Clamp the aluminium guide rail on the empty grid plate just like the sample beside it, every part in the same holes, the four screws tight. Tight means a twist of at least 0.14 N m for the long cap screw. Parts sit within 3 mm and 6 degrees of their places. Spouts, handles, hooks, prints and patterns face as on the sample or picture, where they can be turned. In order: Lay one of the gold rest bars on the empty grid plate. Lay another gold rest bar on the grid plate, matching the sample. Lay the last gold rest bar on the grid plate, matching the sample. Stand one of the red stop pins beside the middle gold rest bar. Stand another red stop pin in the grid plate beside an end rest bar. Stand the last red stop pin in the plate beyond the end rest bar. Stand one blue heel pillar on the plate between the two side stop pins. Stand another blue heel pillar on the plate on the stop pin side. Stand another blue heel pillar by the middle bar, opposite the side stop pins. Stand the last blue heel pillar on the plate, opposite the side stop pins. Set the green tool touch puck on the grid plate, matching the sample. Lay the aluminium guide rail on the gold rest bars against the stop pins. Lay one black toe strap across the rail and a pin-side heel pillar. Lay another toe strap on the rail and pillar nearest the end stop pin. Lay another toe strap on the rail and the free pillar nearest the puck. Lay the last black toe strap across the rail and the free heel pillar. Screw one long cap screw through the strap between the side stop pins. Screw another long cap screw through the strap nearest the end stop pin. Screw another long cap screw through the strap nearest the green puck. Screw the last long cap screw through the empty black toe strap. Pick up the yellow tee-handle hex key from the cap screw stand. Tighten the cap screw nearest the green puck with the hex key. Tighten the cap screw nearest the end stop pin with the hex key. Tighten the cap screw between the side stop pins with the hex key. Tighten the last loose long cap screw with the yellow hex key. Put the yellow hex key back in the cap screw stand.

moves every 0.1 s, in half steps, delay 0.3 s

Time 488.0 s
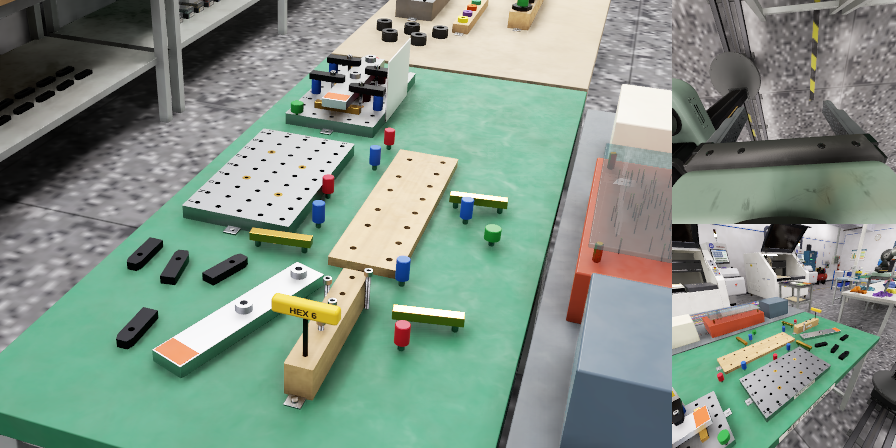C529 R413619374500600500595500469110e331526391

hold
B501500500
B505500499
B511500497
B517500496
B522500495
B527500493
B533500492
B537500491
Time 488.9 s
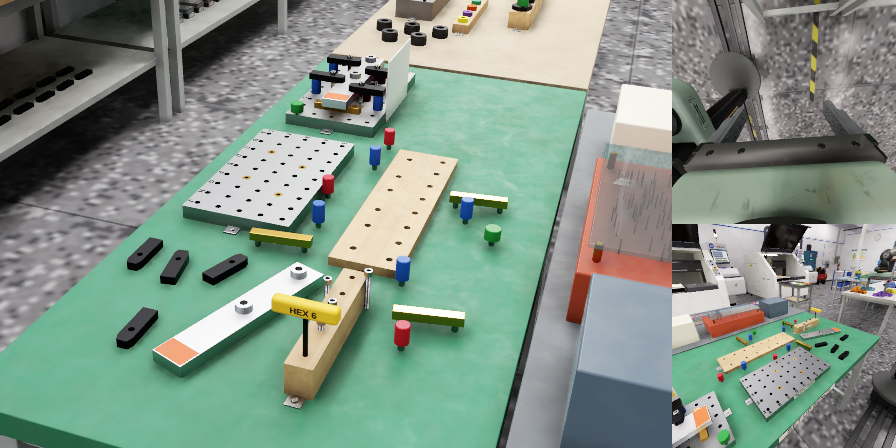C529 R415619379500600500595500468110e333526397

B542501490
B546501489
B550501488
B553503487
B557503486
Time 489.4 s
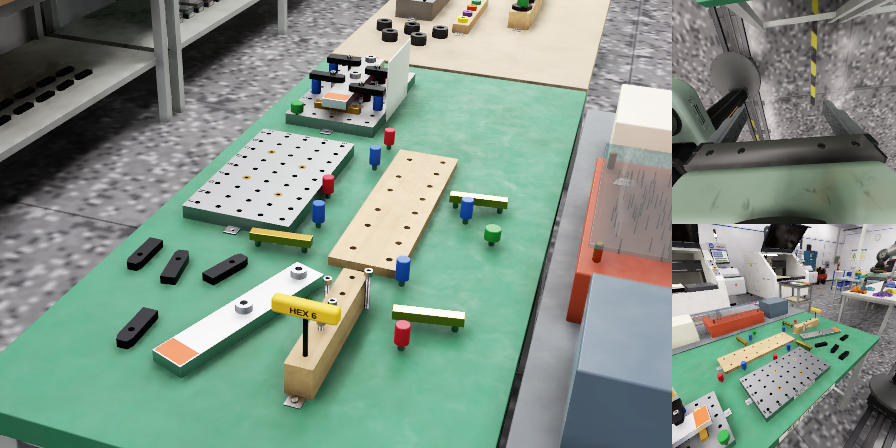C529 R421619394500600500594500465110e341526417

B561503485
B564505484
B566506484
B568506484
B569507483
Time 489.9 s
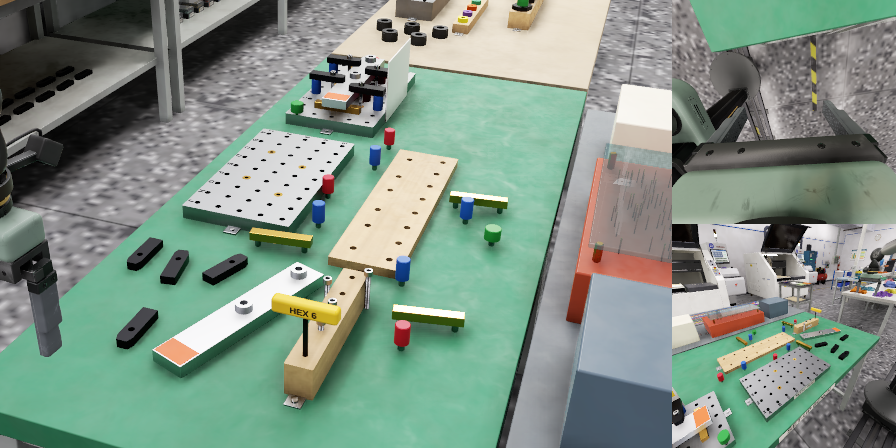C529 R430619418500600500592500460110e352526446

B570509483
B571510483
B572511482
B571512482
B570512483
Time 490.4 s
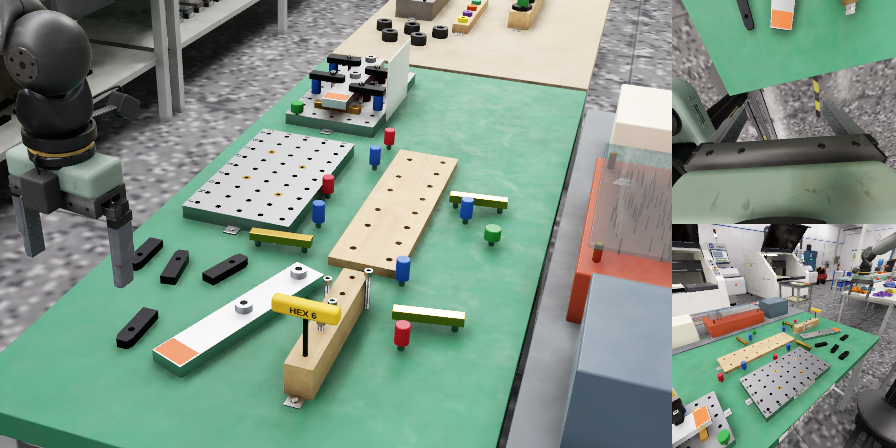C529 R441619448500600500589500454110e364526482

B569513483
B568515483
B566515484
B564514484
B561515485
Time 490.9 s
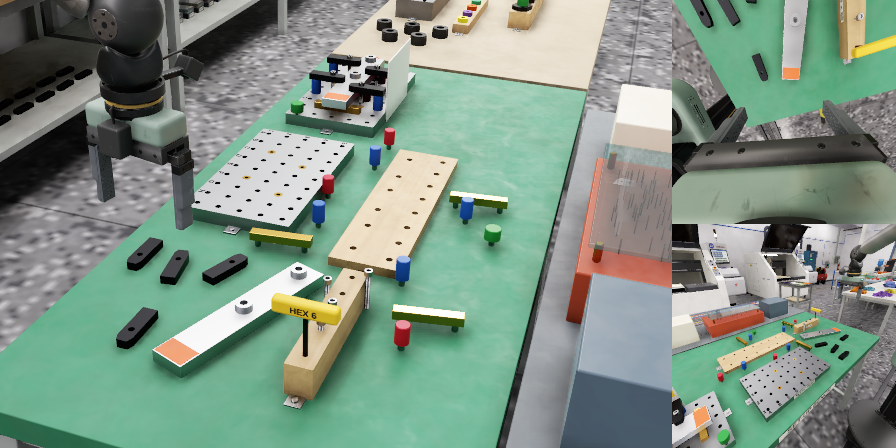C529 R452619479500600500585500448110e377526517

B557516486
B554515486
B551514487
B547514488
B543513489
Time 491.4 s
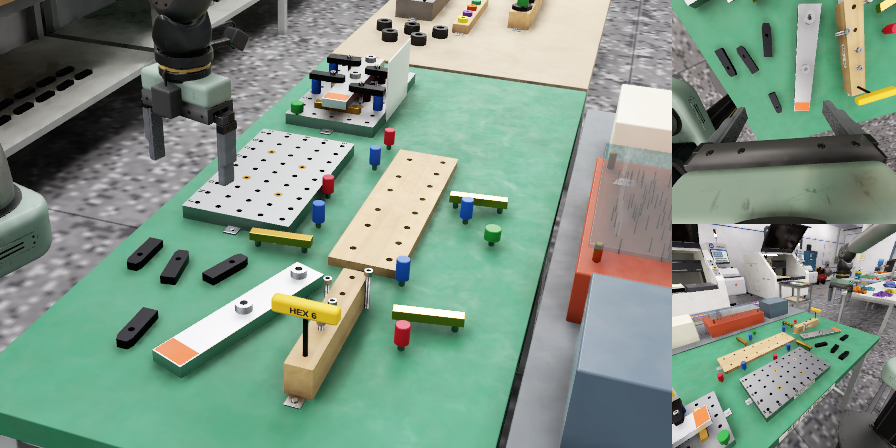C529 R461619506500600500582500443110e389526548

B539512490
B534511492
B529510493
B524508494
B519506495
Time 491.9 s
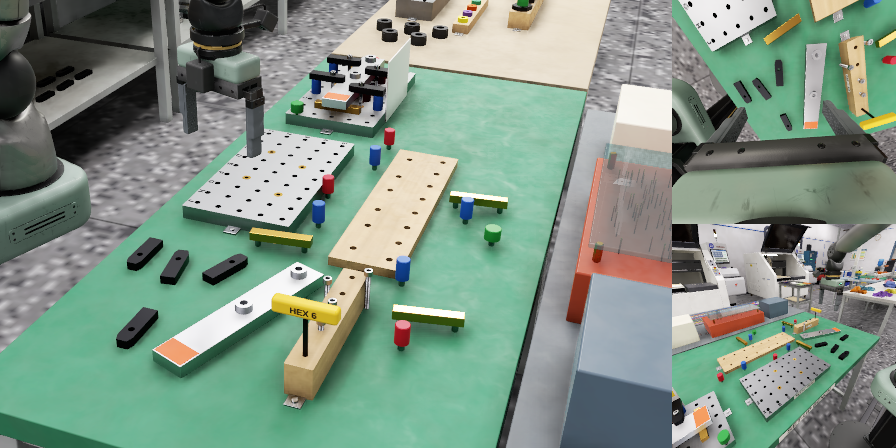C529 R468619526500600500580500439110e397526570

B514505496
B509503497
hold
hold
hold
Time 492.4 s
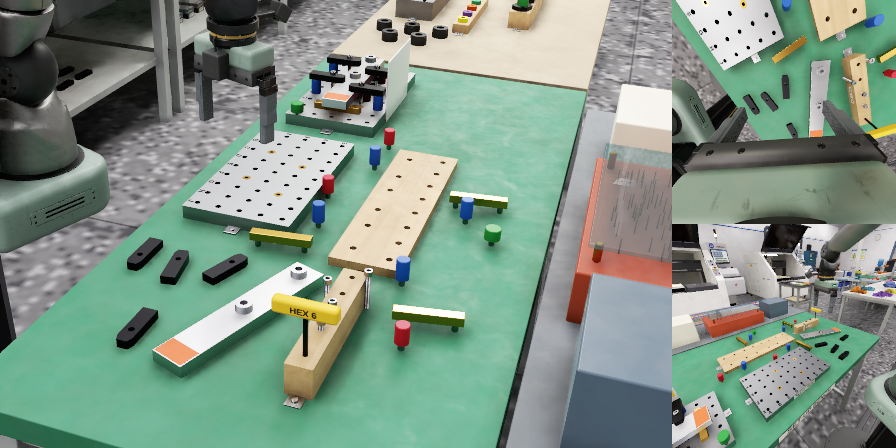C529 R471619535500600500578500438110e400526579

hold
hold
R513508492500506500460
R530516484500512500460
R552528472502522498460
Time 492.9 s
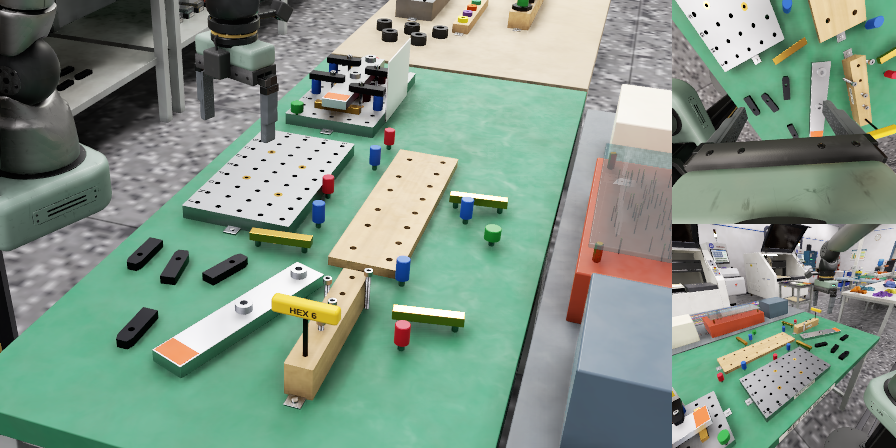C529 R471619535500600500578500438110e400526579

R569538460502530496469
R583546452502536498500
R589548448502538498500
R591550449500538496500
R591550447501540494500
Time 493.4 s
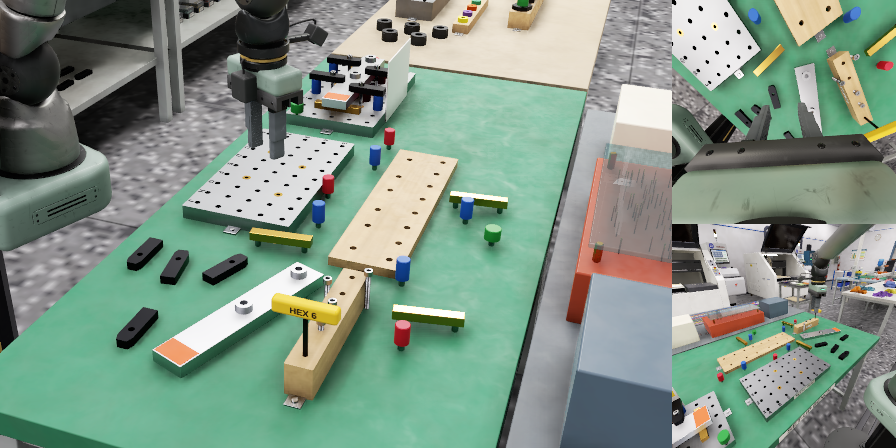C529 R486628527501600502562501421039e419533575

R591550447501540494500
R593550447500540496500
R593550447500540496500
R591550447501538494500
R591548445499538494500
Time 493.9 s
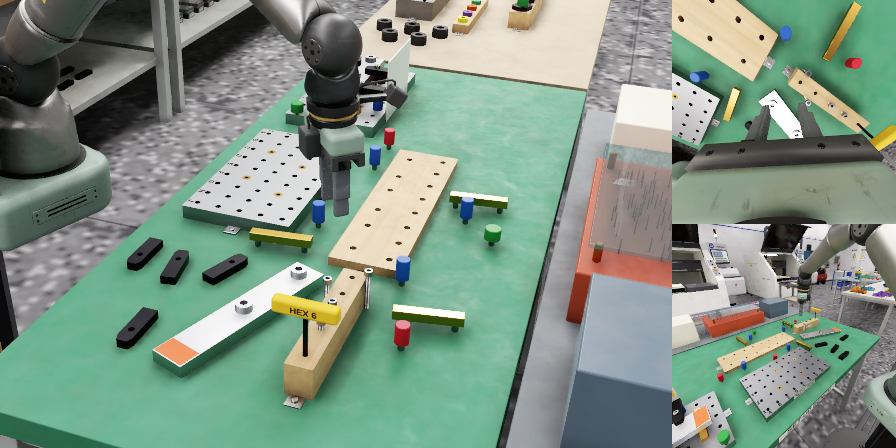C529 R512641512505600502528500404039e443552565

R589548447499540496500
R583550452499536496500
R567550460499528496500
R539542479500516496500
R513530494
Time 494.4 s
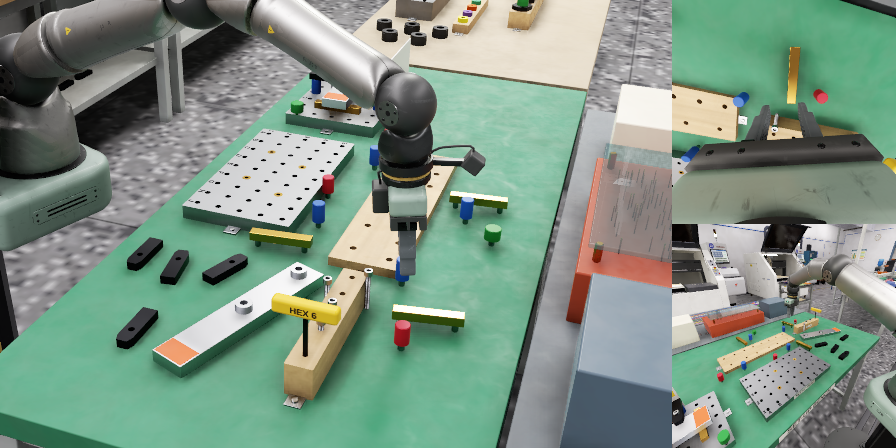C529 R536655498508600499492500400039e459583551

R502516500
R500512500
hold
hold
hold
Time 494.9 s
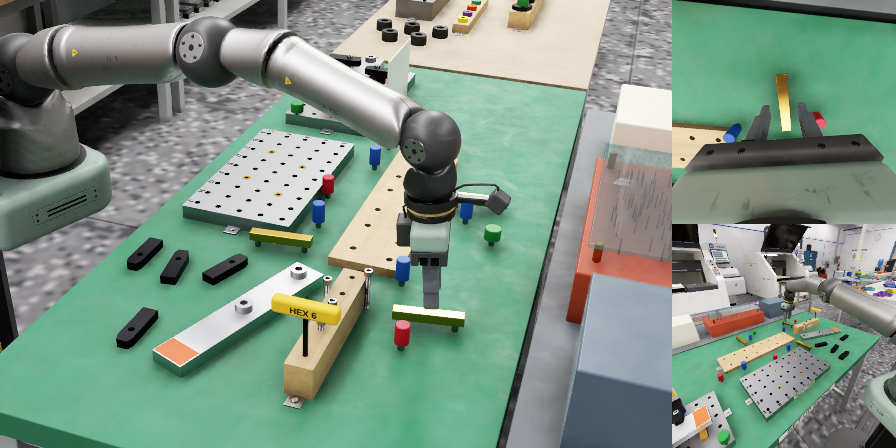C529 R541663495510600499485500401039e461595547

hold
R498516500
R496532501
R498536502
R500532502
R500520500
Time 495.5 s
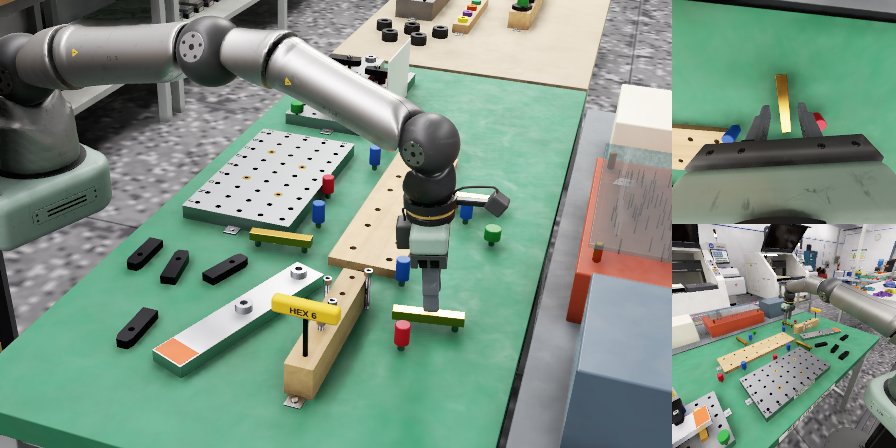C529 R541666495510600499485500401039e461595547

R500506500
hold
R500500500500500500461
hold
hold
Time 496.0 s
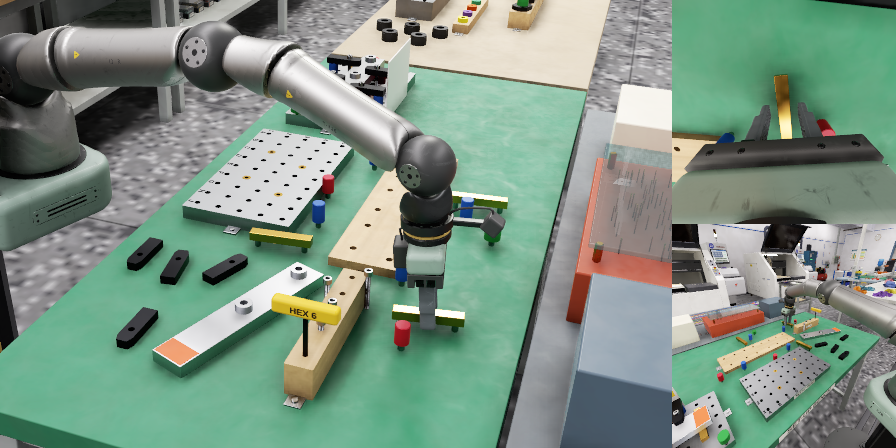C529 R541671496510600499485500401039e462597547

hold
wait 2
R500478500
R500456500
R498438502
R495436509
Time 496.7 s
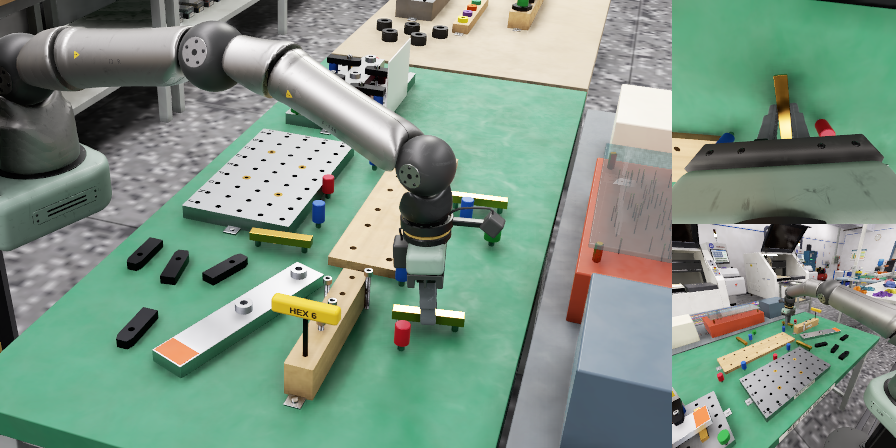C529 R541671496510600499485500401017e462596547

R485448540500502500500
R473468573
R462486598498504500500
R456496609e478408596
R456498615500504502500
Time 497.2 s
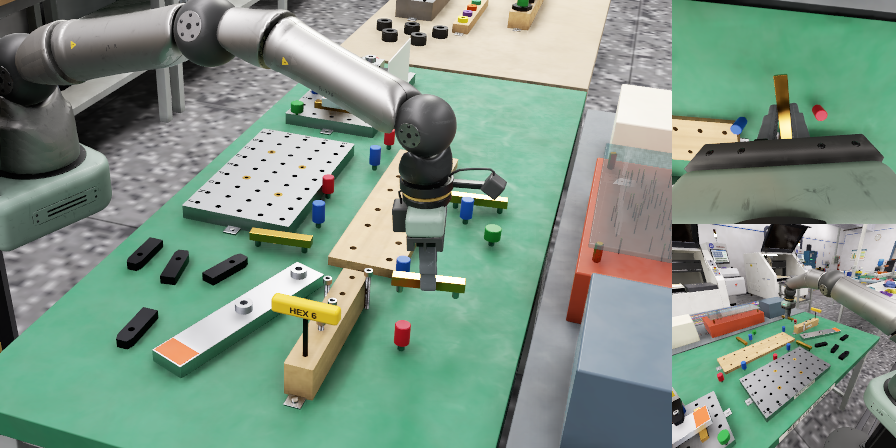C529 R538657502510599499485500401017e459579556

R456500613502506502500
R454500613
R454498613500504502500
R456498613500504502500
R456500613502504500500
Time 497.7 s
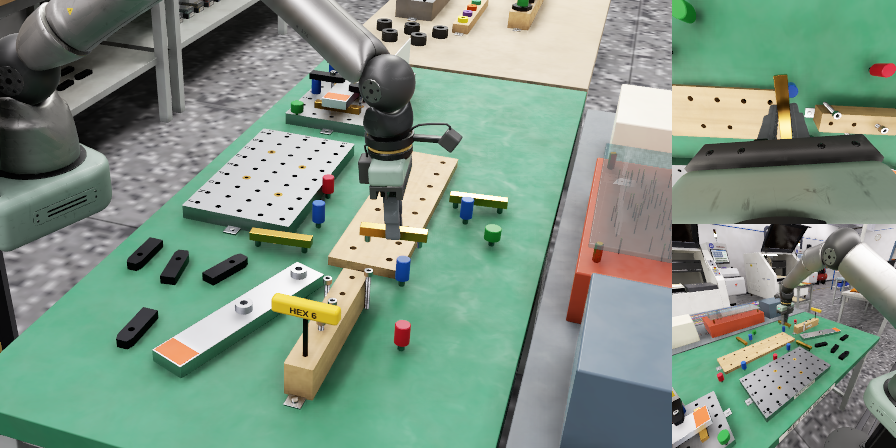C529 R526656532510599498480500402017e451557580

R456500613502504500500
R456498613500504500500
R458498614500504500500
R458498614500504502500
R456498613500504502500
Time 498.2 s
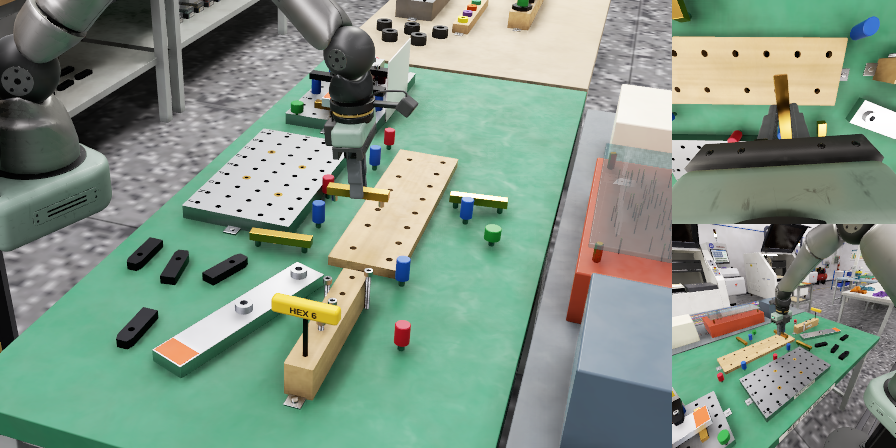C529 R514656564510599498477500403017e438545597

R456500613500504500500
R456498611500504500500
R458498612502504500500
R456500613502504500500
R456502611500504500500e461498554
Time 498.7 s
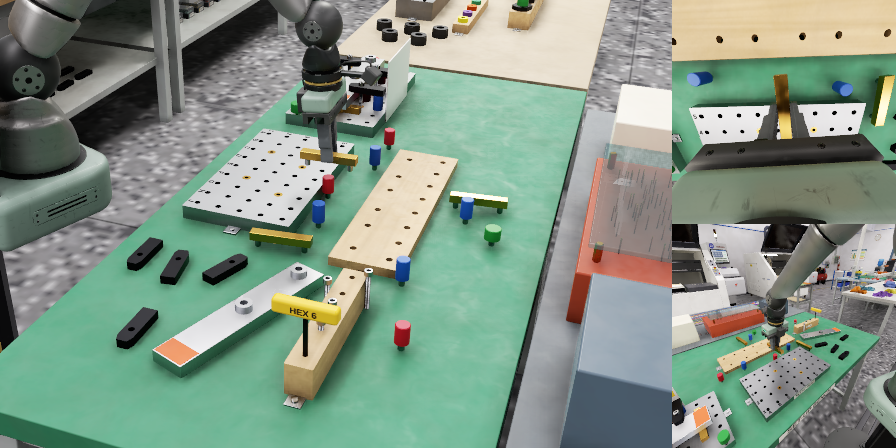C529 R502656596510599497473500404017e426540612

R461508602500504500500
R467518585500504500500
R482528546
R494530515
R500522500
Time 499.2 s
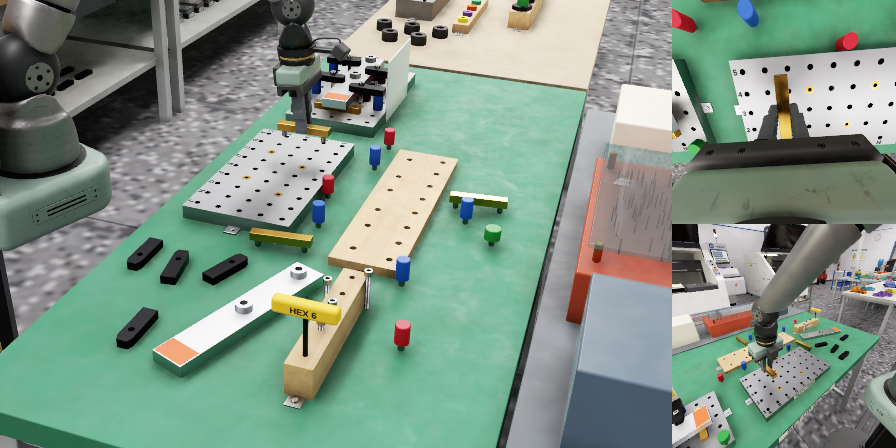C529 R490657626510599497469500405017e416539625

R500512498
hold
hold
hold
R500502500
